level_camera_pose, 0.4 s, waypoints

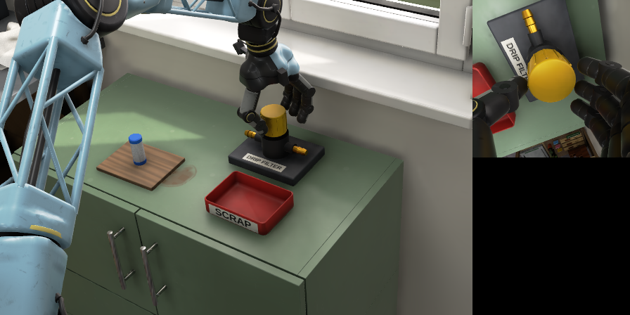R 2 895 1322, 10 99 11, 84 -14 53, 57, tips 0 -41 176, 30 39 178, 0 40 178, -30 39 178. Camera 1815, -6 60 80, 100 9 0
R501724581510599511584486553057t500500500i500500500m500500500r500500500

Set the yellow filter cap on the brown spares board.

R498724580506600500599494491058r500499500
